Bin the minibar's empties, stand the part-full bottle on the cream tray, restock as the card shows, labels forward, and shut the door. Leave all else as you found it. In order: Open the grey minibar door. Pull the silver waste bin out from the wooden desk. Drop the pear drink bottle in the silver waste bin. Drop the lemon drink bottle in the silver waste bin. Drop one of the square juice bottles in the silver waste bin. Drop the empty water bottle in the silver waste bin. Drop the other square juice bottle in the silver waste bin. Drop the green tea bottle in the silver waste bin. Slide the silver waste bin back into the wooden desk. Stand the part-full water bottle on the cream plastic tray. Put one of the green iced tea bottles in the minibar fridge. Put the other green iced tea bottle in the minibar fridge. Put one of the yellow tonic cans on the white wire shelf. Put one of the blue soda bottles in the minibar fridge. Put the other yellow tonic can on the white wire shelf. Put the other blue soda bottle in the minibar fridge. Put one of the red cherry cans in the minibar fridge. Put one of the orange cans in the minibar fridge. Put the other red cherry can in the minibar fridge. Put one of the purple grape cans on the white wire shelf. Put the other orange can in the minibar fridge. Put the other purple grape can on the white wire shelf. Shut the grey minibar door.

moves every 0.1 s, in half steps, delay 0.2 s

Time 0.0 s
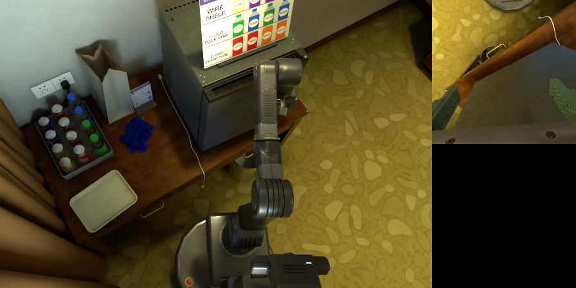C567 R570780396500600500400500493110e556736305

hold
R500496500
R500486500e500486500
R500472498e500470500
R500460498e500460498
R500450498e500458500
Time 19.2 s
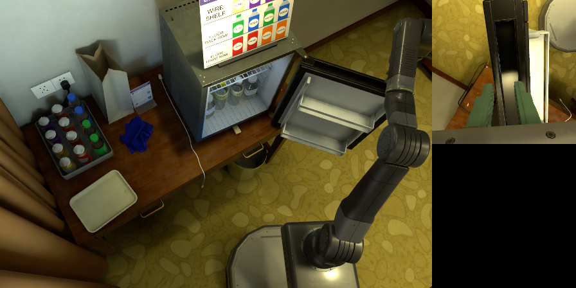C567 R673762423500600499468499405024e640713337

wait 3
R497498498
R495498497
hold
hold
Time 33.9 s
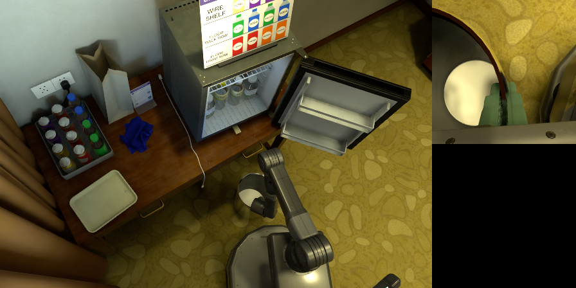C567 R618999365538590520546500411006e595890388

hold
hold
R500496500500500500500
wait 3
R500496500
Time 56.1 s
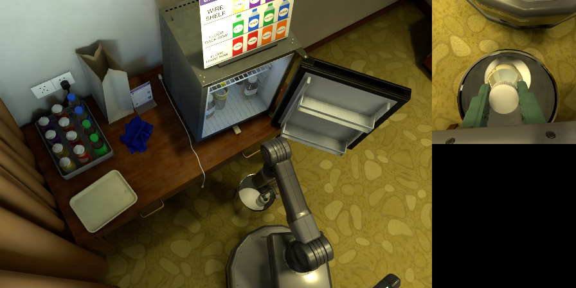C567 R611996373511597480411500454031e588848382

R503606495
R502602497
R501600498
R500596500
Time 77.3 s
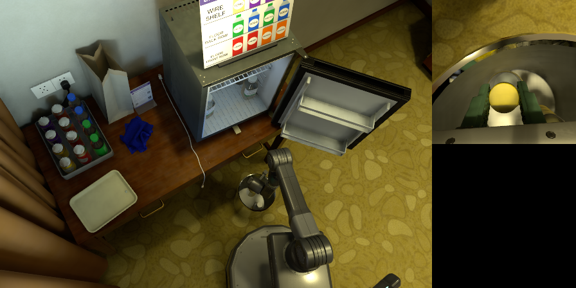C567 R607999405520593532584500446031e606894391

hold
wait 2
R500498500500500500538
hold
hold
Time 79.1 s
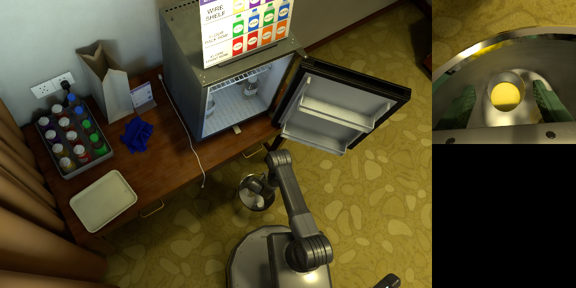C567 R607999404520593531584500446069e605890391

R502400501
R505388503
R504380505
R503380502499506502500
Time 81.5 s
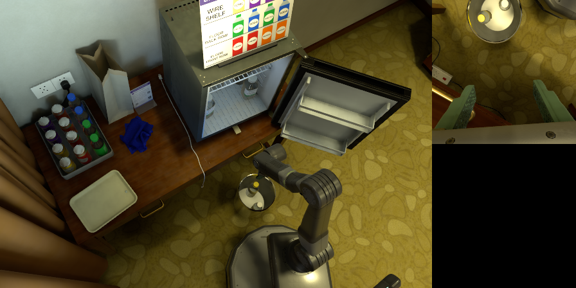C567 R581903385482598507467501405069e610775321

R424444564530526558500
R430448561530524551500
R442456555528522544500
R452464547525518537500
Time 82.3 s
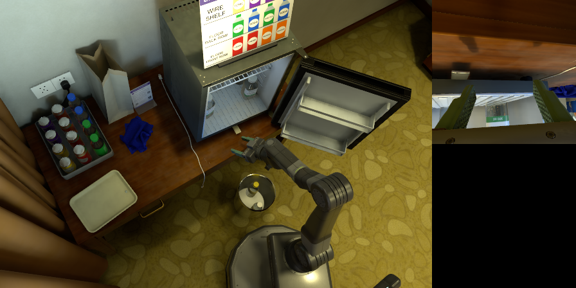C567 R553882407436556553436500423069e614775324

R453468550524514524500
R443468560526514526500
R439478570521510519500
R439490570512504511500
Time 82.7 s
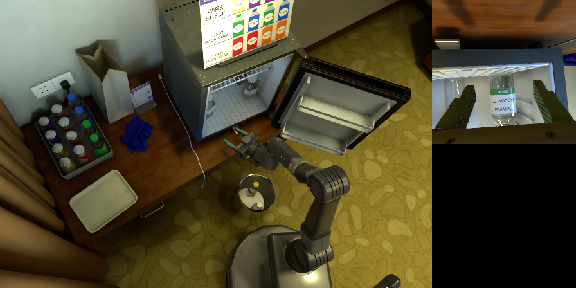C567 R544875417434534567428500430069e611779334

R445496557
R461500541502500501500
R481500521
R494500505
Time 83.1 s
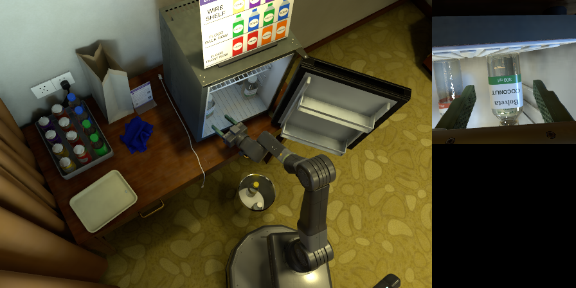C567 R531873431434524572426500433069e605786342

hold
hold
hold
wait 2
R502500497
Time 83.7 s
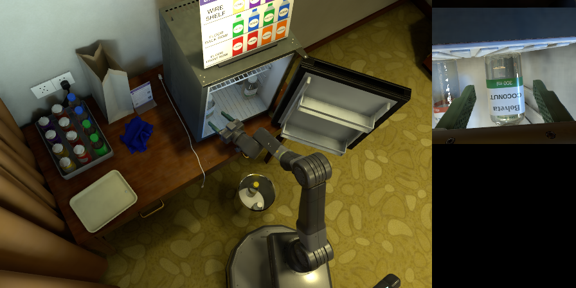C567 R530873433435524572426500433069e604786343

hold
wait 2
R484496516
R469496534
R459500545
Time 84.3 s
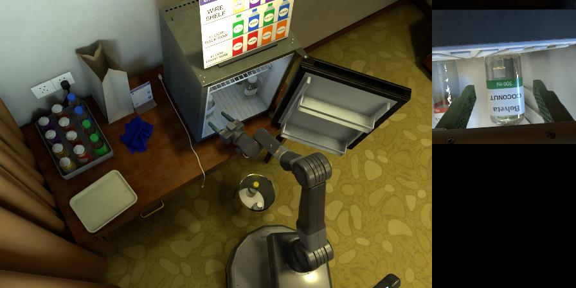C567 R530873433435524572426500433069e604787344

R457498548
R461498541
R471496531
R486496517
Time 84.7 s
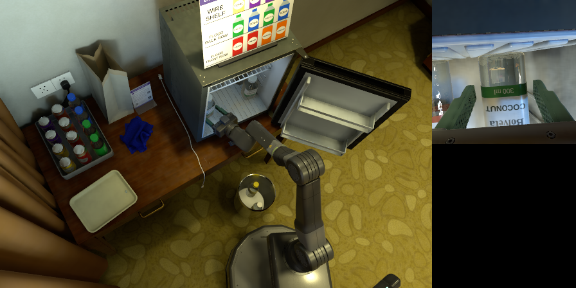C567 R520873443435524572426500433069e598792349

hold
hold
hold
R503498500500500500484
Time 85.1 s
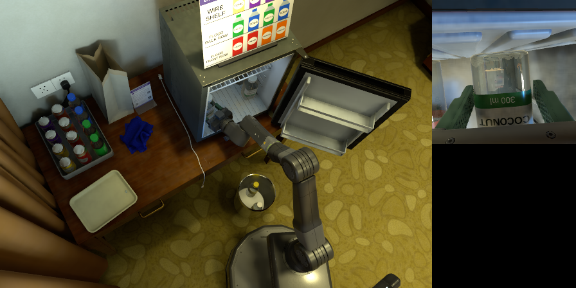C567 R517873446435524572426500433069e597794350

hold
hold
hold
hold
hold
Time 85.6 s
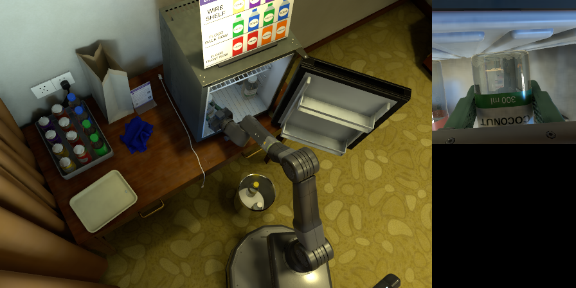C567 R517873446435524572426500433056e597794350

R510490490
R521486478
R536488459
R548492446500498500500
R547492433498492499500
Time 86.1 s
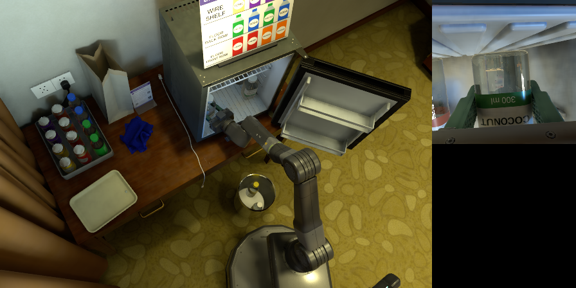C567 R520872443435524572426500433056e600790347

R540488423498484499500
R530488411500468497500
R527496406498452496500
R533528415498440499500
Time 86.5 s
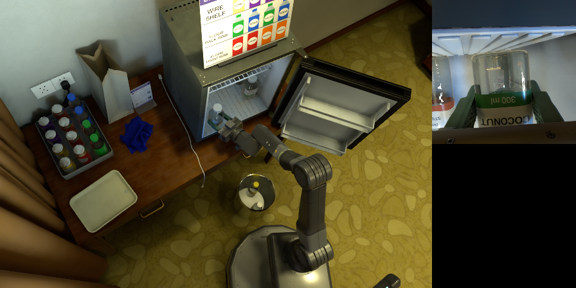C567 R529870428429525565432500426056e607783338

R541558428500436503500
R534568451500450503500
R523560470500468503500
R510542485500484503500
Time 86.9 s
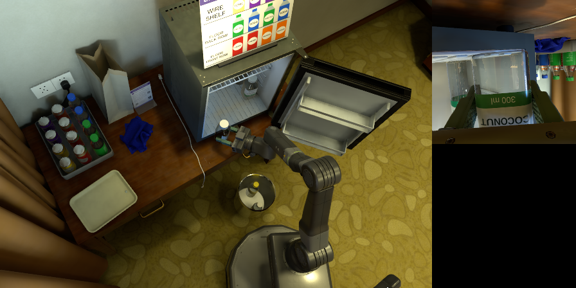C567 R537878411408525531468500405056e611786345

R503526495
R500512497
hold
hold
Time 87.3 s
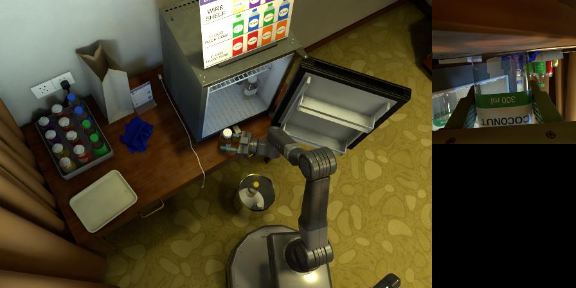C567 R538886409405524521478500402056e611790351

hold
R501498498500500500517
hold
hold
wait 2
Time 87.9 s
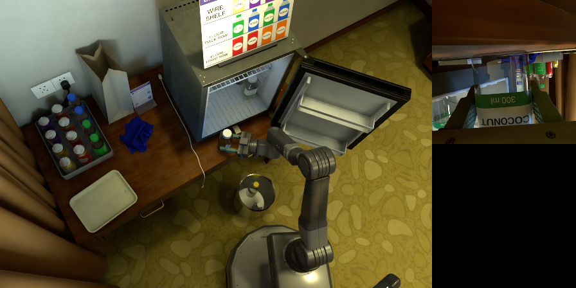C567 R538886409405524521478500402072e611790351

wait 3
R503488500498498486500
R504476498495496472500
R506462495492494460500
R508456496490494449500
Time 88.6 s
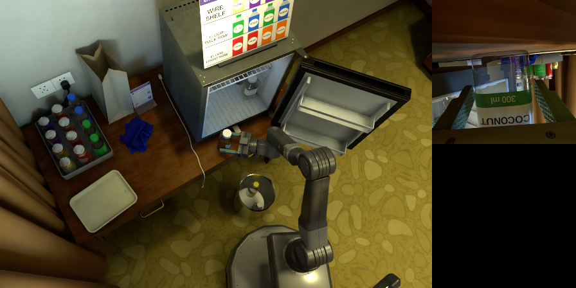C567 R539885409407531520479500402073e611786346

R508452496490492441500
R508452496491490440500
R508458499494486439500
R508462499495482438500
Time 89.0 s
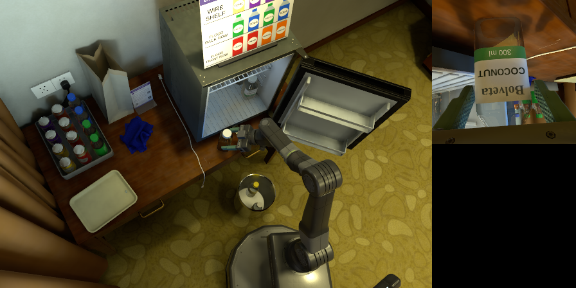C567 R540876408424564511485499401073e608778330

R507468497497482442500
R507474497498482447500
R506480499500486458500
R504486501501490474500
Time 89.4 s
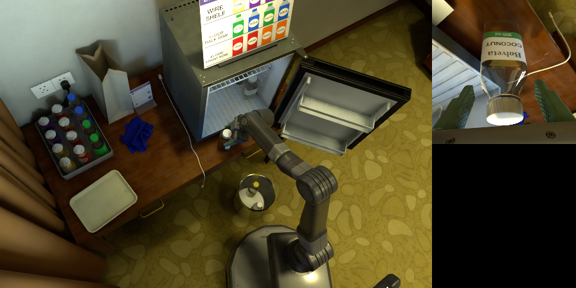C567 R541868408458591501498500400073e601780328

R504492498501494488500
R502496497501498496500
hold
hold
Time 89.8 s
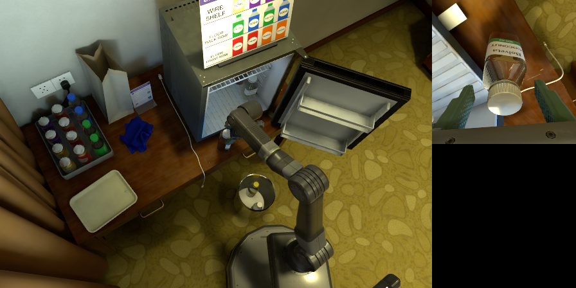C567 R542865408474597499504500400073e598781329

R501498498499500502460
hold
hold
hold
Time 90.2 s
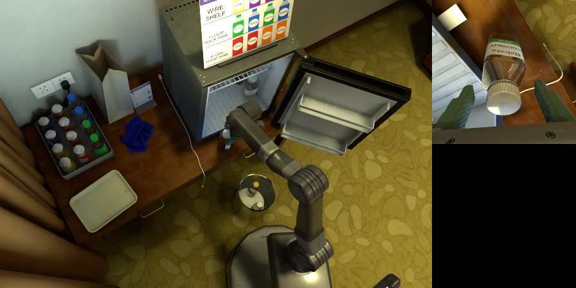C567 R542865408474597499504500400073e598781329

hold
hold
hold
hold
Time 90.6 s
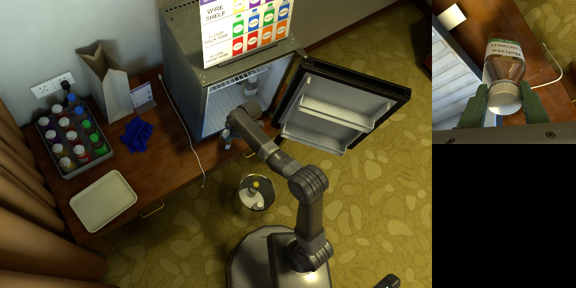C567 R542865408474596499504500400037e598781329

R504474498
R506450495
R524454483501492498500
R547476467501482498500
R576496448500474500500
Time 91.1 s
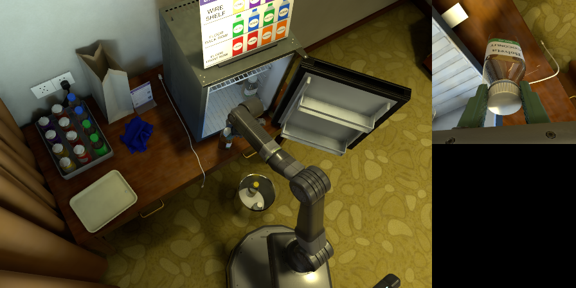C567 R544858406474597498507500400037e600779327

R598510434500466500500
R607528428500462500500
R603546430500462500500
R590574441498466499500
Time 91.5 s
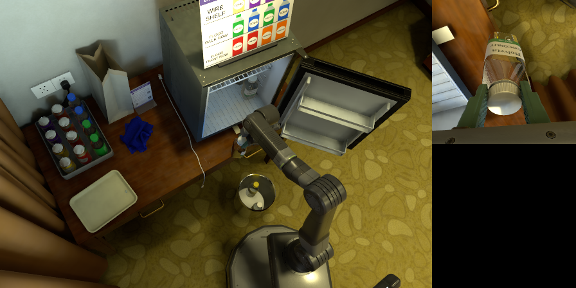C567 R563861393475597493530501405037e611773317

R574598454498472499500
R556616469498478499500
R542622478501482498500
R532628486501486498500
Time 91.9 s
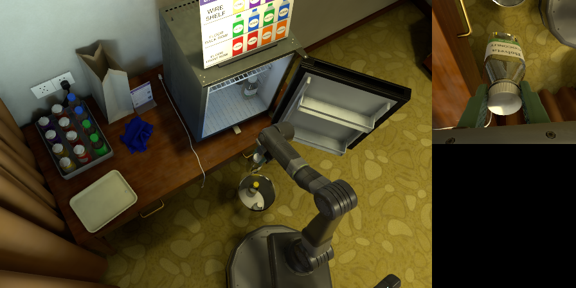C567 R579881383477596487550500413037e614772317

R526630491500488500500
R523630494500490500500
R522630493500490500500
R522630493503490500500
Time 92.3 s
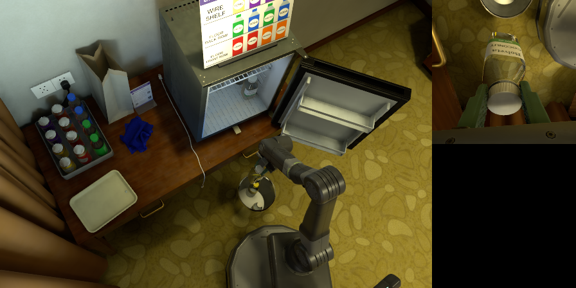C567 R585910381479596484558500419037e608780333

R522630493503490500500
R522628493500490500500
R522628493500492500500
R522630493502492501500
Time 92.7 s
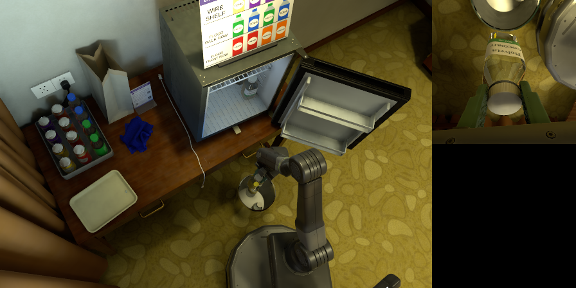C567 R589938380480596483564500424037e601795354

R520628492502490501500
R519624494501490498500
R518614495501492498500
R512588496
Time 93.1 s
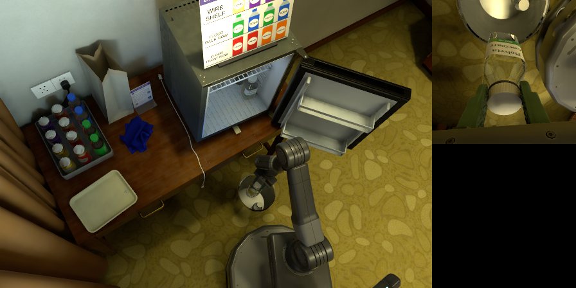C567 R594967378481597482570500428037e596818372

R505556496
R501526498
hold
hold
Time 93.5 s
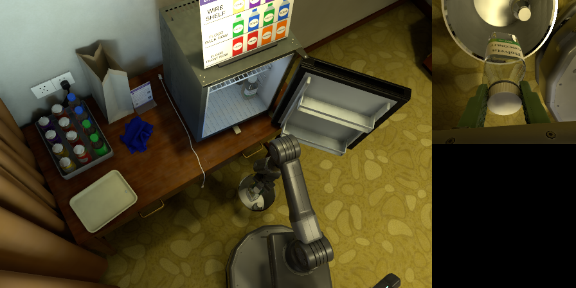C567 R595981378482597482571500429037e595831379

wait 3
R500498500
hold
hold
R500500500
hold
hold
R496524495
R494552491
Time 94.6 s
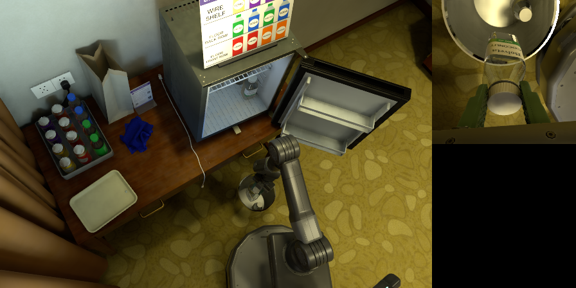C567 R595981378482597482571500429037e595832379

R492582490500498500500
R491602491
R491616491
R491618491
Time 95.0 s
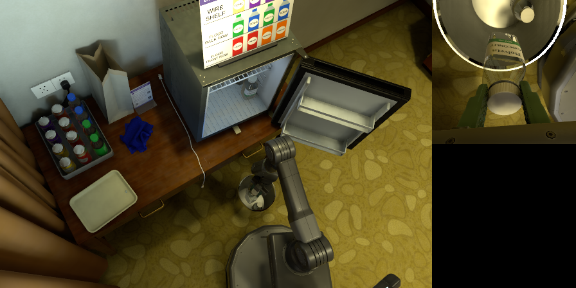C567 R594995377482597481571500430037e591848384

R496612492
R498606496
R498600499
R498598499
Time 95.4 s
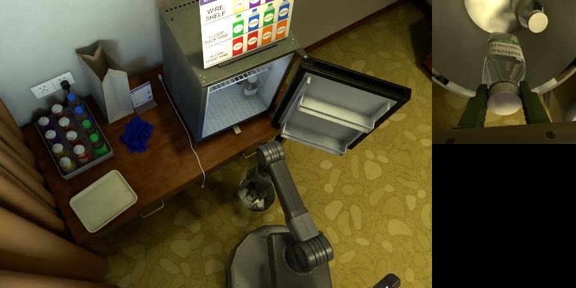C567 R592999375482597481571500430037e589873387

R500598500
R500592500
R500572500
R500552500
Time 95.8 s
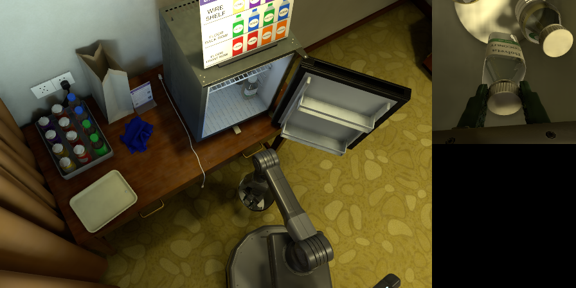C567 R592999375482597481571500430037e589895385

R500534500
R501522498
R501512498
hold
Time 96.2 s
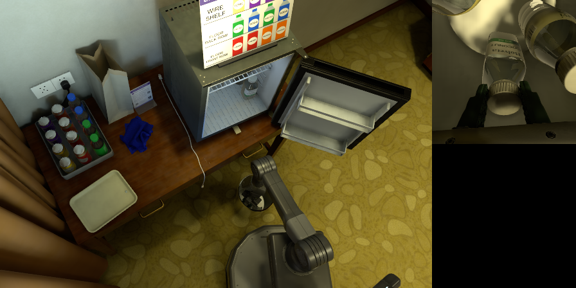C567 R592999375482597482571500430037e590903383

hold
hold
R500498500499500502537
hold
hold
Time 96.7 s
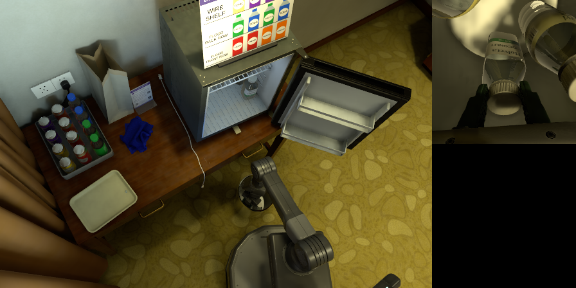C567 R592999375482597482571500430037e590904383

R498498499
hold
hold
hold
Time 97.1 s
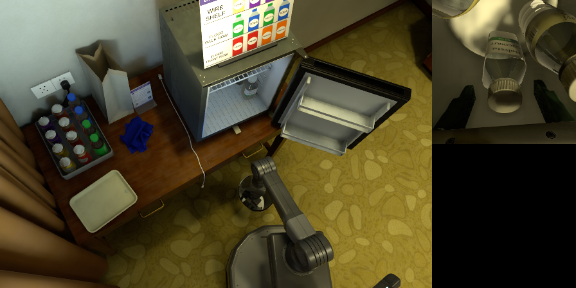C567 R592999375482597481571500430074e590904383

hold
hold
R505474503
R507448507
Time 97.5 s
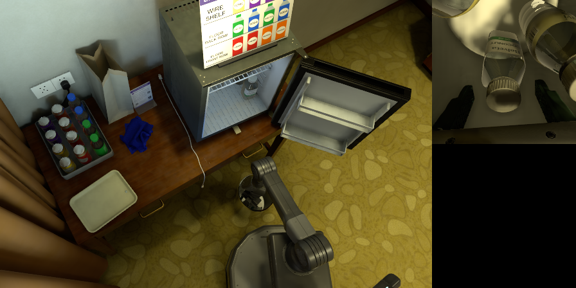C567 R592999375482597481571500430074e590904383

R505426506
R503412500
R498394499
R498382496500502500500
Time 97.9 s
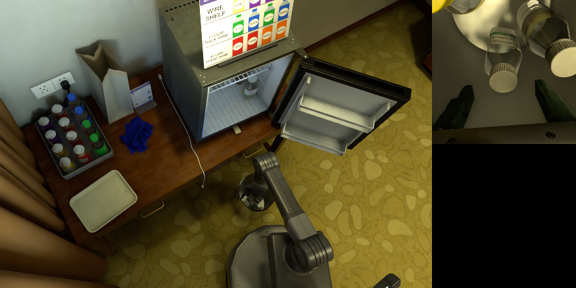C567 R593999376482597482571500430074e590889386

R496376495499502502500
R497374498495506504500
R496372502490518510500
R497368505486528517500
